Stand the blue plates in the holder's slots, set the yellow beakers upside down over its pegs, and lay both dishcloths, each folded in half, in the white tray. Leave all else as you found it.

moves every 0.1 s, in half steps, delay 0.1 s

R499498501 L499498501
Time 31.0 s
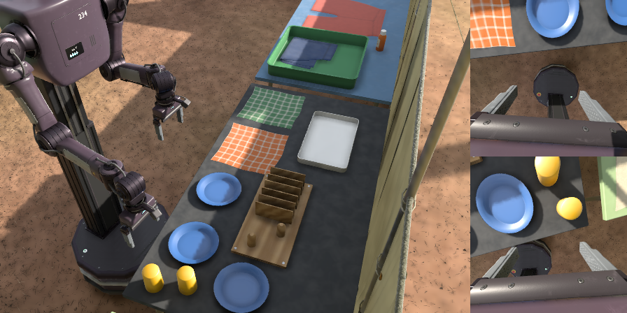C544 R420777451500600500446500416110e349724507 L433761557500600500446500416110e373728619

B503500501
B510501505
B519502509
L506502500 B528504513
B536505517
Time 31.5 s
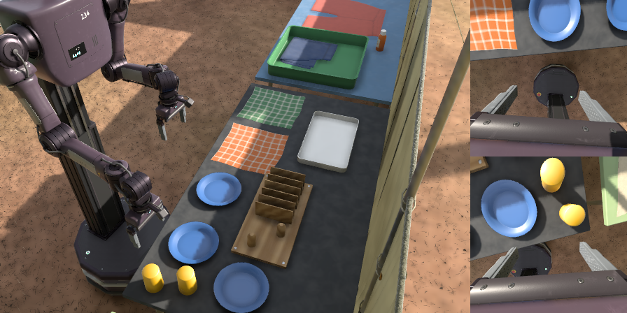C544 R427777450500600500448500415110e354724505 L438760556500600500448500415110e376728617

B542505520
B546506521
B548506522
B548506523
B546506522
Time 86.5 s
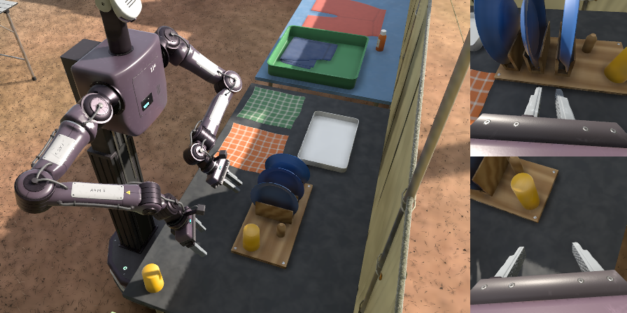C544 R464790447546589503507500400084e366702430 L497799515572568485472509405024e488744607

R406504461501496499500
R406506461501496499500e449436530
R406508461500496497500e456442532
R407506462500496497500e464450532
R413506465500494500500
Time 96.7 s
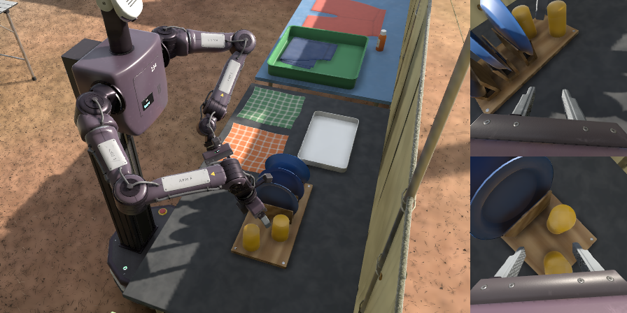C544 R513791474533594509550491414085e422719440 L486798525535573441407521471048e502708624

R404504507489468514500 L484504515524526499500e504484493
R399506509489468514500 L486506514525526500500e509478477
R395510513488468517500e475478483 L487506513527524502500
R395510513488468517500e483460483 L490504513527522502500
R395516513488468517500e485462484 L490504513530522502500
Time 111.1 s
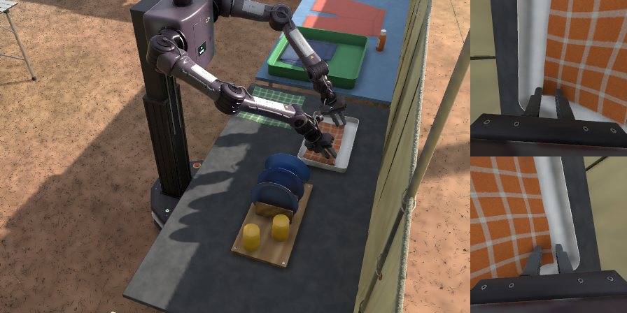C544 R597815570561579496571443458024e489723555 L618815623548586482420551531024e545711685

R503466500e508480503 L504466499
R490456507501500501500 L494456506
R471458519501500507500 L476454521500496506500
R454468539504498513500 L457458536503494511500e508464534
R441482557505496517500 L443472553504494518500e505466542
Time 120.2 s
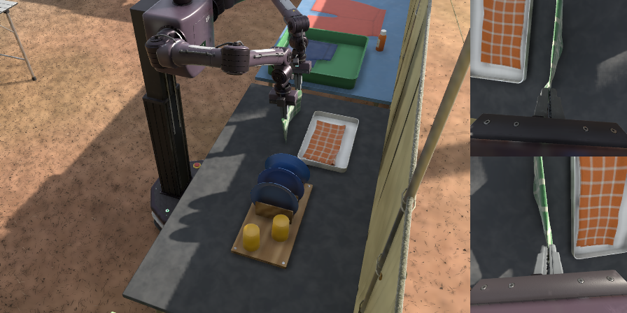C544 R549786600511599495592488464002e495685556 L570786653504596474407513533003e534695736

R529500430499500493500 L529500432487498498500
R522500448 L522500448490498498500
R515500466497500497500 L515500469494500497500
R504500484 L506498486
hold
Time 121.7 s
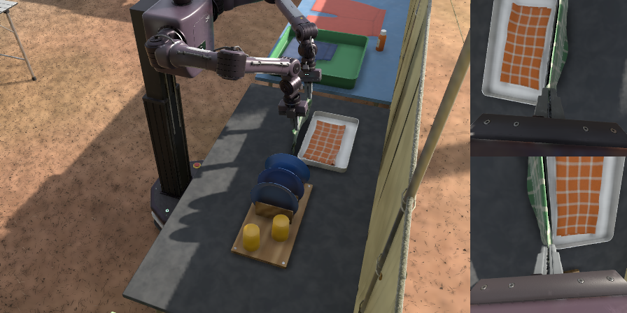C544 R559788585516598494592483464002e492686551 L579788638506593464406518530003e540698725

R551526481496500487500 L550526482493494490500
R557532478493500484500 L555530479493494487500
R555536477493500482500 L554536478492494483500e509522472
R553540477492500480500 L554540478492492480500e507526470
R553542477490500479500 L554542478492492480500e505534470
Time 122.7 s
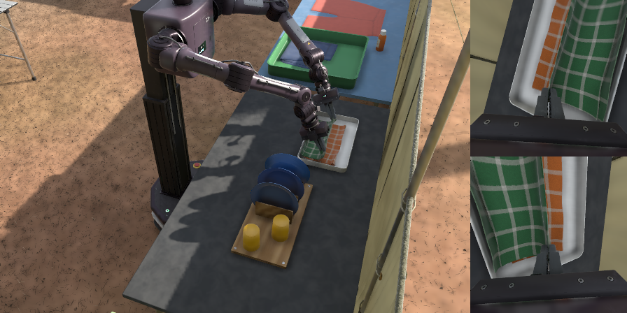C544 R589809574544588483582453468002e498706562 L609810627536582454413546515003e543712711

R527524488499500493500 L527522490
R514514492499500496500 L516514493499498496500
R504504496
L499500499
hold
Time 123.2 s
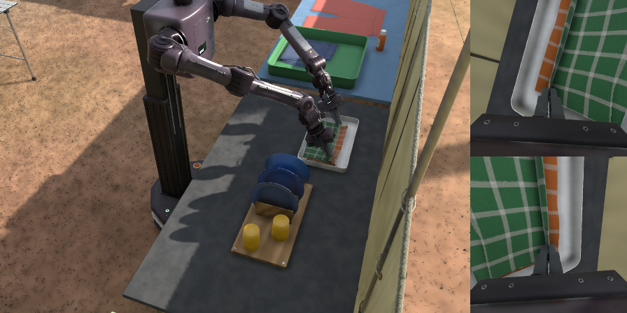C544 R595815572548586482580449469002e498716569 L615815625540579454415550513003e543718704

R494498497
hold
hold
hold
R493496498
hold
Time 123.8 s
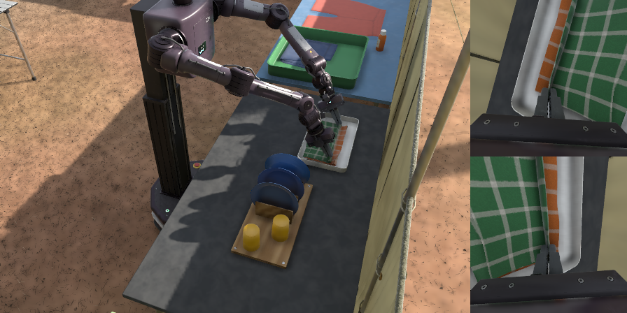C544 R595815571548586482580449469002e498716569 L615815624540579454415551513003e543718703

hold
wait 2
R496496499500500500522 L499496501500500500521
R497496497 L500496500
R500496497 L501496499
R499496499 L500496497
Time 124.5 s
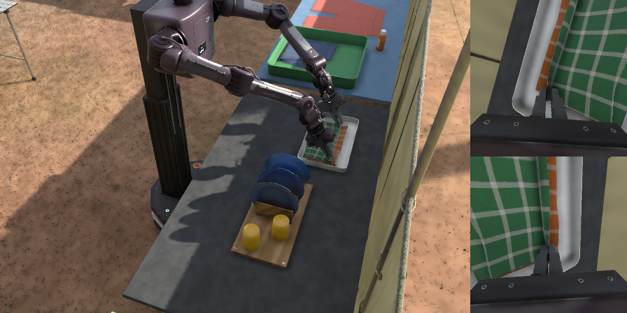C544 R595814571548586482580449469002e498716569 L616815625540579454415550512016e543718703

R499496499 L499494499
R499494499 L499494499
R499494499 L503494497
R503492497 L504492496
R506486494 L509486494
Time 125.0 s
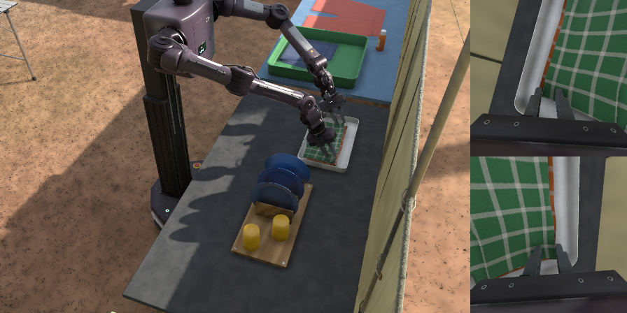C544 R596814571548586482580449469024e498716570 L617814624540579454415550513024e543718702

R507478496499500499500 L509478494
R503464497 L503464497
R492450500 L493450501
R472438505 L476438510
R453432515 L456432515
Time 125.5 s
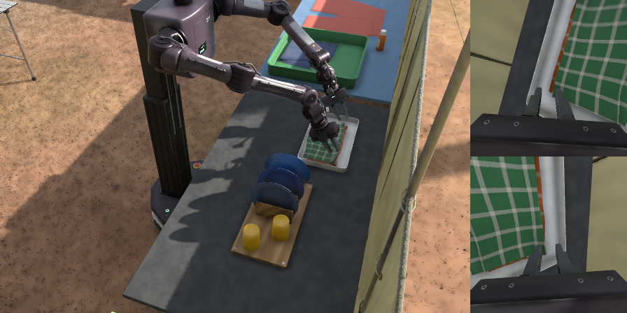C544 R597805570548586481580448469024e499711568 L618805624540579454415551513024e544714704

R439430523e481440440 L440430522e492458564
R432434527e479444450 L432434525e488462562
R432444525e481456460 L433442526500502500500e484470558
R439452523e483466472 L442450523
R455466516 L456466518
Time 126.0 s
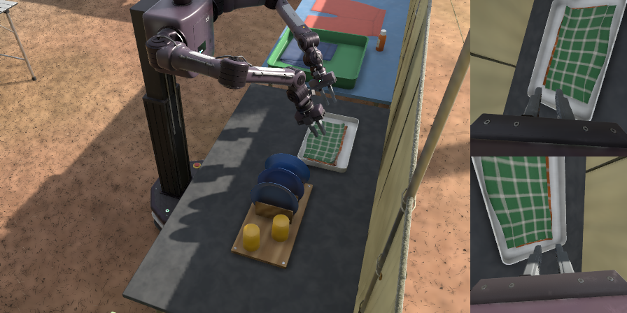C544 R581787577549585481580448469024e493695551 L602787630540579453415551513024e541703723

R470478510 L470478510
R484490504 L483490503
hold
hold
hold
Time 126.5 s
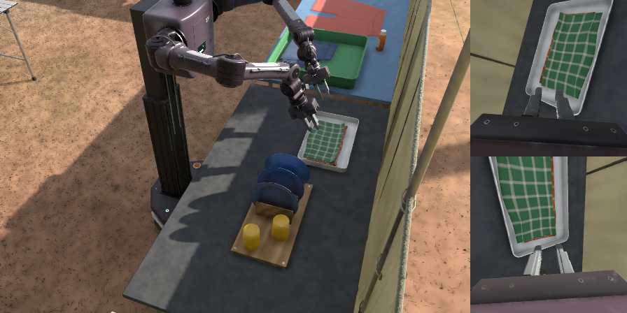C544 R576783579548586481580448469024e491691548 L597783632540579453415551513024e538701729

hold
hold
hold
L496496499
hold
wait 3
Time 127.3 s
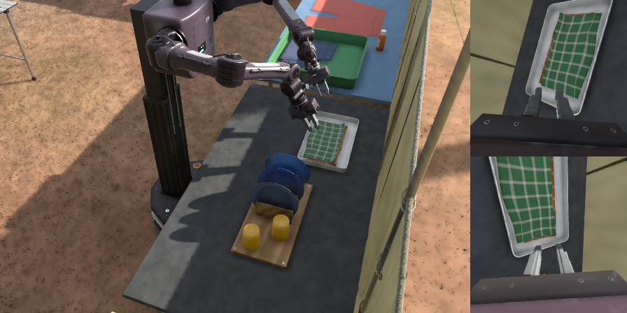C544 R576783579548586481580448469024e491691548 L596783632540579453415551513024e538701729

hold
hold
hold
hold
hold
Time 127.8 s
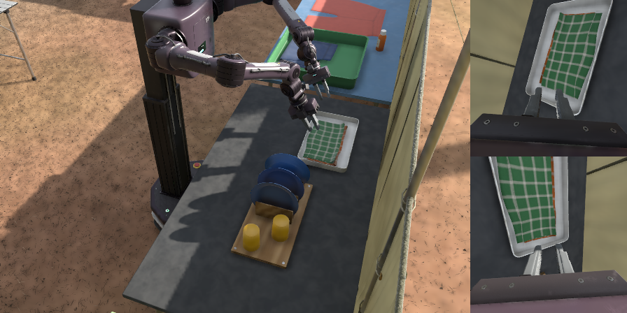C544 R576783579548586481580448469024e491691548 L596783632540579453415551513024e538701729

done
